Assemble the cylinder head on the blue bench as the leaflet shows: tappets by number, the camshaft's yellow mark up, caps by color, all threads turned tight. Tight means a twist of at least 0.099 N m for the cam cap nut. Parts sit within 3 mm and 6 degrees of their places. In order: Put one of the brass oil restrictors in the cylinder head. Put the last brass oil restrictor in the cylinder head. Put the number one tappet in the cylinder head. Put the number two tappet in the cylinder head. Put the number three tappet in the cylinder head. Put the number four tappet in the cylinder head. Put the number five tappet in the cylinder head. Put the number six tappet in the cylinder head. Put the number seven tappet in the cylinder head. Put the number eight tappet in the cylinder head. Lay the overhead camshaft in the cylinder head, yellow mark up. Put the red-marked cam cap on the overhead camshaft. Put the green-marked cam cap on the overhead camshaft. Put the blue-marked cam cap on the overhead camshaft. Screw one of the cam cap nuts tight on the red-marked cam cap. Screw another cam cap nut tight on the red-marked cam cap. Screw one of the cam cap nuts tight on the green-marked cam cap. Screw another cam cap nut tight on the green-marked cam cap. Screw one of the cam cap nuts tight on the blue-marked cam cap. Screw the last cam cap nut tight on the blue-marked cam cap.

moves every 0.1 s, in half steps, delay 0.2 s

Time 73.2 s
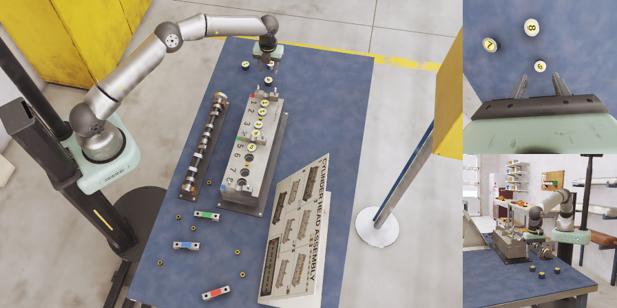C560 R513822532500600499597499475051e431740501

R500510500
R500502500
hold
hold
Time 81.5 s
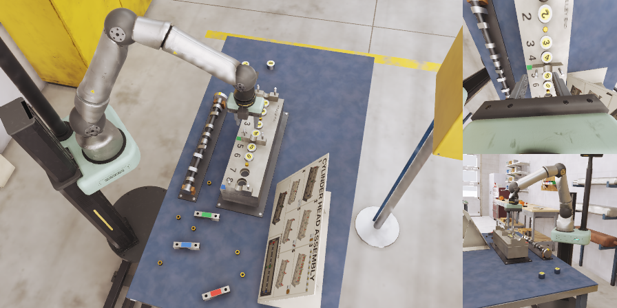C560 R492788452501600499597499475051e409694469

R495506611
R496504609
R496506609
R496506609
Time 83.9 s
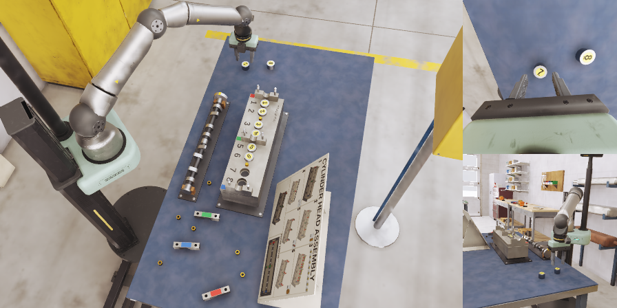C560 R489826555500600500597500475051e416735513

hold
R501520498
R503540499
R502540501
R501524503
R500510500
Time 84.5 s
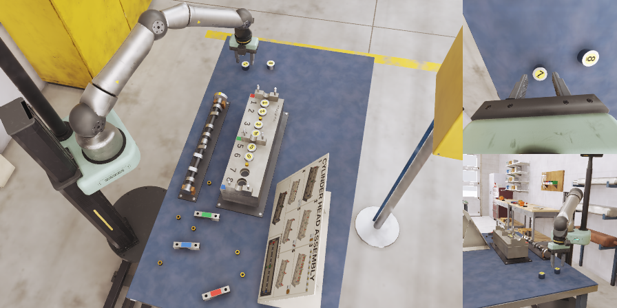C560 R489832555500600500597500475051e417738514

hold
hold
R499500502500500500460
R500500500500500500460
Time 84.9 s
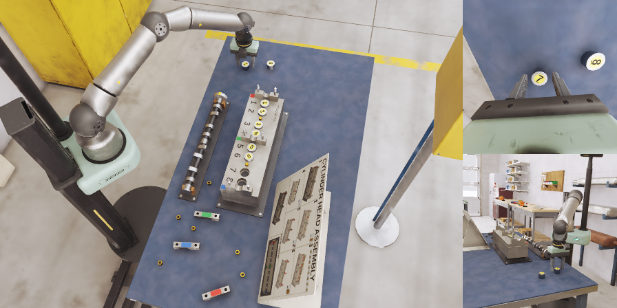C560 R489834555500600500597500475051e417739514

R500500500500500500460
R500500500500500500490
R500500500500500500490
R500500500500500500490
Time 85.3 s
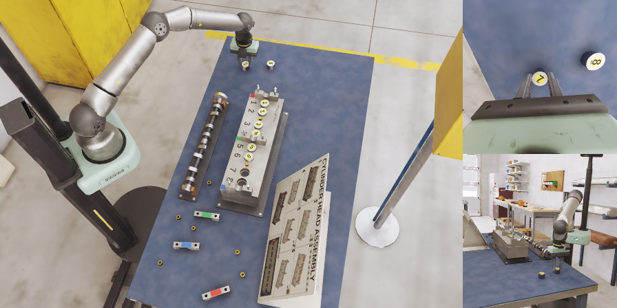C560 R489834555500600500597500475031e417739514

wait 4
R499470497
R500438491
R500420467
R500422440
R501432419
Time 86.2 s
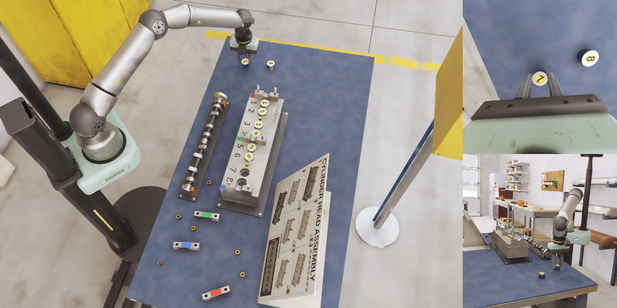C560 R489825553500600500597500475031e415731511

R500446407
R499458400e482442463
R501464396e485448462
R501468396e490450455
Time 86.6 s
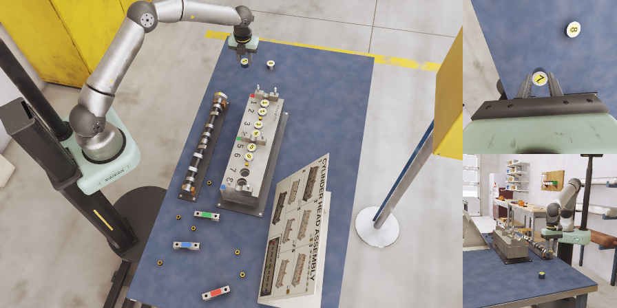C560 R489811535500600500597500475031e411716502

R502468394
R498468397
R499468395
R502468394
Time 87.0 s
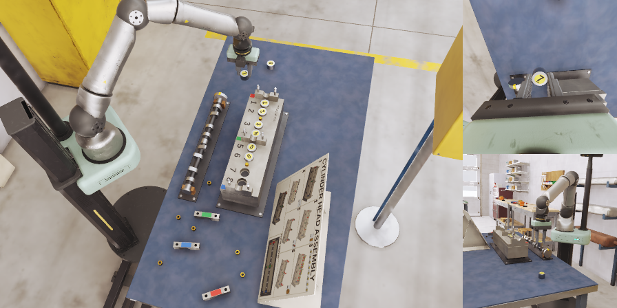C560 R489805514500600500597500475031e410707495

R501468396
R500468398
R501468396
R502468394
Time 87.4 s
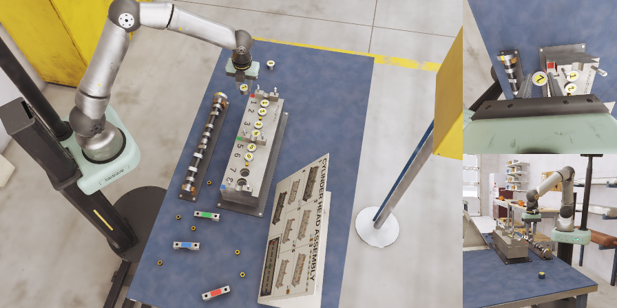C560 R489797488500600500597500475031e408698481

R501468396
R501468396
R501468396
R501468396
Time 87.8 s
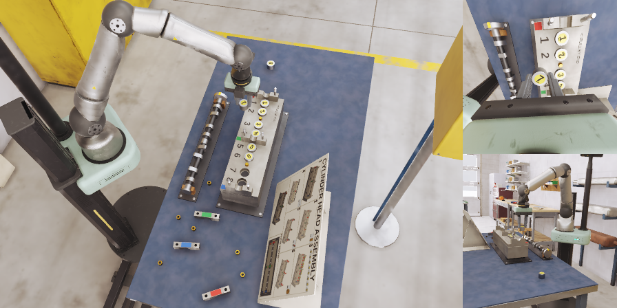C560 R489790465500600500597500475031e407693471

R499470395
R500476394498500499500
R500484394
R502500394
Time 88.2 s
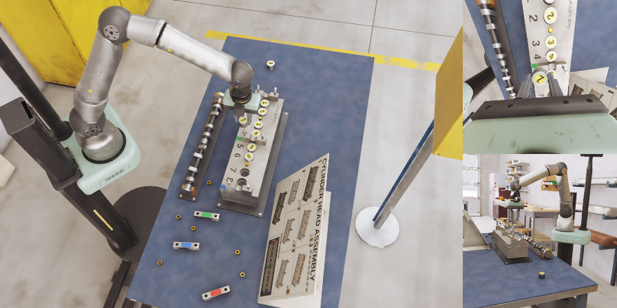C560 R489783441500600500597500475031e408691462

R502520399
R502546417
R501568438
R499572466
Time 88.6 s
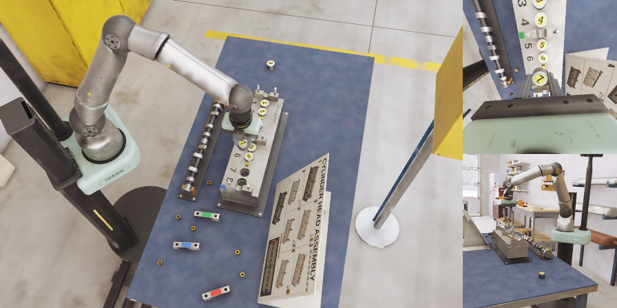C560 R490785419500600500597500475031e415694455

R500562487
R500542496
R500526500
R500512500
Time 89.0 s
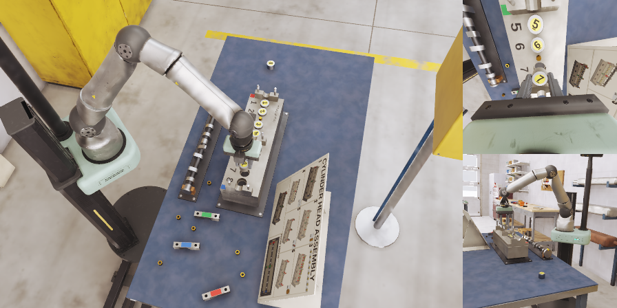C560 R490800412500600499597500475031e421699453

hold
R500500500
hold
hold
